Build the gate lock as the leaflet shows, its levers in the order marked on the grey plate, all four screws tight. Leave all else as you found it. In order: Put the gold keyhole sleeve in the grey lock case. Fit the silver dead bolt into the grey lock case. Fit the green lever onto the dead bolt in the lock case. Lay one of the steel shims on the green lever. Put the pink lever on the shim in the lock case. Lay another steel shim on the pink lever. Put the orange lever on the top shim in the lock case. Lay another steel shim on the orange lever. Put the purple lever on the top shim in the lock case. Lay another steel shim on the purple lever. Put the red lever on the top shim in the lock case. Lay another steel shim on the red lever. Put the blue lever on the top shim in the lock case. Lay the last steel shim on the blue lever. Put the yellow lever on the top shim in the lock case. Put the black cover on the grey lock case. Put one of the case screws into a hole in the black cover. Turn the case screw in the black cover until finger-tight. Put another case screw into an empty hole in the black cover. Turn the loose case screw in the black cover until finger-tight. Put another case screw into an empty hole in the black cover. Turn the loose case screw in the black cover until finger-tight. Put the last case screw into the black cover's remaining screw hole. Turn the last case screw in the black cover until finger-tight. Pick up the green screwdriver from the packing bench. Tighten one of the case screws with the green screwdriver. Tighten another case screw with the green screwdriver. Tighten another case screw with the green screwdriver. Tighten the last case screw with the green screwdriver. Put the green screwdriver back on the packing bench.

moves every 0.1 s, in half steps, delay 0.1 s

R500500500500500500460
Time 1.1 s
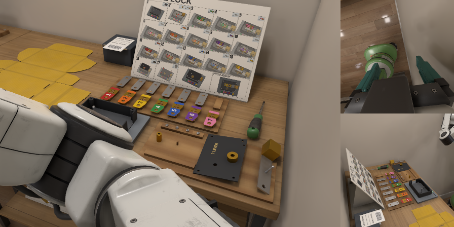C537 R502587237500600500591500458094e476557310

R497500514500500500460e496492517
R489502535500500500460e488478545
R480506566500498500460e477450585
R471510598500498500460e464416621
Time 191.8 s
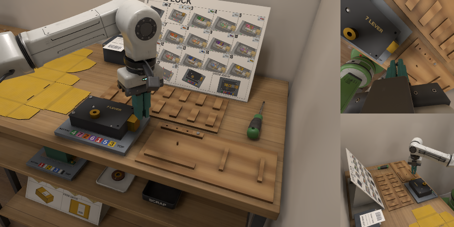C537 R485610396500600500579500561007e409563368

R455500492500396500500e469502461
R459498490500402500500e471502464
R463498493500410500500e483510457
R468500494498424501500e494518452
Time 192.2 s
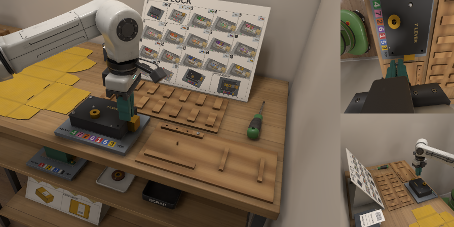C537 R475610394500600501510499600007e401563357

R475504494498440501500
R486514497500464500500
R494522499500484500500
R497518499500494500500
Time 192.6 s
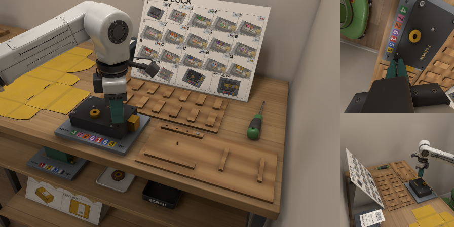C537 R471612394500600500480500598007e401566351

hold
hold
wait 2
R502500499
R502502499
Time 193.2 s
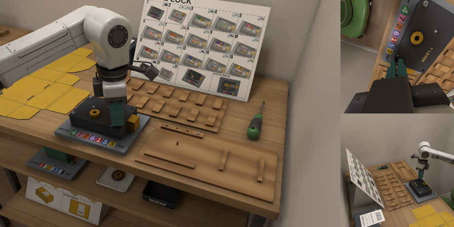C537 R471613394500600500479500598007e401567349

R502504499
R500504500
R500504500
R500504500
R500500500
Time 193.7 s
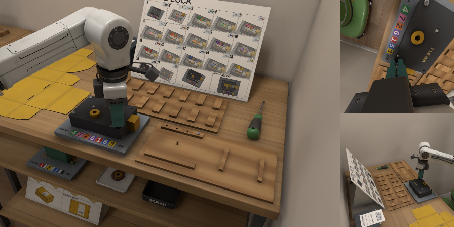C537 R471614394500600500479500598007e401567349

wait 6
R499498498
R499496498
R497498499
hold
R498502501
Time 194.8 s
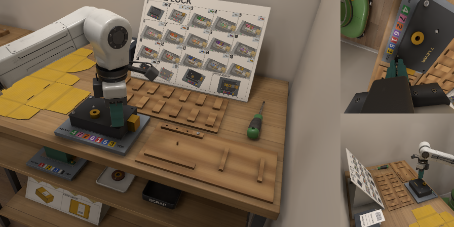C537 R471614393500600500479500598007e401567349

R498504501
R500506500
R500504500
R500504500
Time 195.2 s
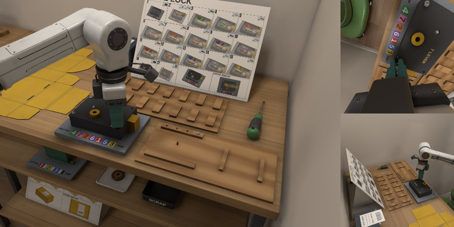C537 R471615394500600500479500598007e401567349

hold
R500500500
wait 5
R500500500500546500500
R500500500501594502500
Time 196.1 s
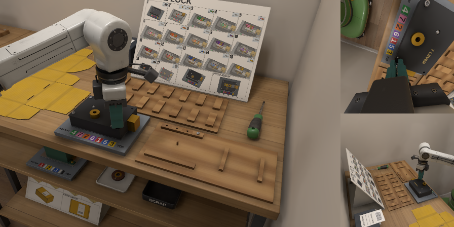C537 R471615394500600500482500598007e401567349

R500500500501614502500
R500500500500616500500
R499500498500616500500e472430576
R499500498500616500500
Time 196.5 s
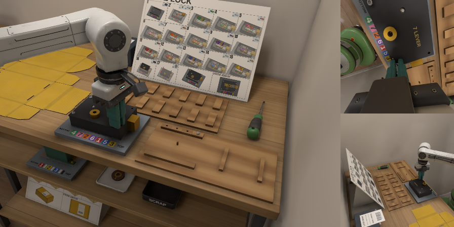C537 R471615394500600500560500580007e394556362

R499500498501616502500
R499500498501616502500
R499500498499616503500e503430569
R498500497499614503500
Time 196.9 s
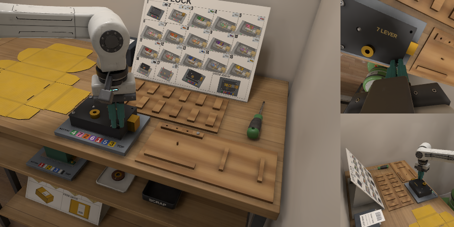C537 R471615394500600501600500497007e391538380

R498500497498614501500
R498500497498616501500e519432561
R498500497499616503500
R496500498501616502500
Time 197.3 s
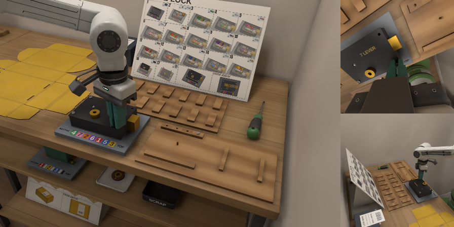C537 R471615394501600500572500430007e393527390

R496500498501616502500e534434552
R496500498499616503500
R496500498499616503500
R497500499501614502500
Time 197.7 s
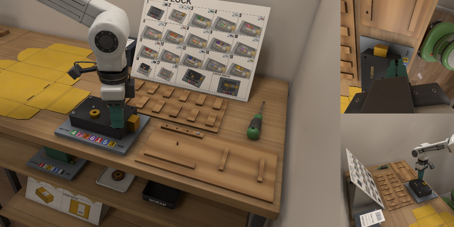C537 R471615394501600500485500401007e402511403

R497500499501610502500
R496500500501608502500e529470520
R496500500501606502500e508492505
R496500500501604502500e496504498
